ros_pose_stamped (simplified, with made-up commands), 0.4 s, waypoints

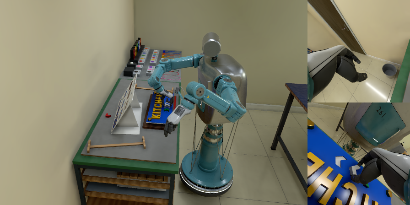R 385 -18 897, 0 0 -100, -98 19 0, 19, tips 14 23 124, 15 70 125, 6 45 63. L 479 639 1151, 15 -14 -98, -67 -74 0, 24, tips 15 -20 124, 15 -75 126, 6 -43 74. Base. Camera 649 1515 1820, -9 -86 -50, -100 9 2
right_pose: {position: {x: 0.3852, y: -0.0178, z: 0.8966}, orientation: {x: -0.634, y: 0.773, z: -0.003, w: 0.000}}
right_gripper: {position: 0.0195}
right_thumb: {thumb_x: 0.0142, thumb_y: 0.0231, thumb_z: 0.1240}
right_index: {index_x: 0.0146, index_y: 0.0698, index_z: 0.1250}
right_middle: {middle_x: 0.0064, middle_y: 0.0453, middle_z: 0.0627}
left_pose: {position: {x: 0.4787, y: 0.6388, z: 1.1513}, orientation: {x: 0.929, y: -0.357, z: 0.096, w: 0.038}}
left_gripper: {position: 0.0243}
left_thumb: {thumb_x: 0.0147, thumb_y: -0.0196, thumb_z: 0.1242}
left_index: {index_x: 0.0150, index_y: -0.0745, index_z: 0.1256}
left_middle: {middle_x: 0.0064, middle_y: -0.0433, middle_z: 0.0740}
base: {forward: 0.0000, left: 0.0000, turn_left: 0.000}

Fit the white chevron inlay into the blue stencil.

right_pose: {position: {x: 0.3838, y: -0.0196, z: 0.8956}, orientation: {x: -0.635, y: 0.773, z: 0.000, w: 0.003}}
right_gripper: {position: 0.0040}
right_thumb: {thumb_x: 0.0159, thumb_y: 0.0384, thumb_z: 0.1206}
right_index: {index_x: 0.0169, index_y: 0.0540, index_z: 0.1211}
right_middle: {middle_x: 0.0064, middle_y: 0.0444, middle_z: 0.0626}
left_pose: {position: {x: 0.4788, y: 0.6385, z: 1.1512}, orientation: {x: 0.928, y: -0.358, z: 0.097, w: 0.040}}
left_gripper: {position: 0.0236}
left_thumb: {thumb_x: 0.0148, thumb_y: -0.0193, thumb_z: 0.1243}
left_index: {index_x: 0.0157, index_y: -0.0730, index_z: 0.1255}
left_middle: {middle_x: 0.0064, middle_y: -0.0434, middle_z: 0.0736}
base: {forward: 0.0000, left: -0.0002, turn_left: 0.000}
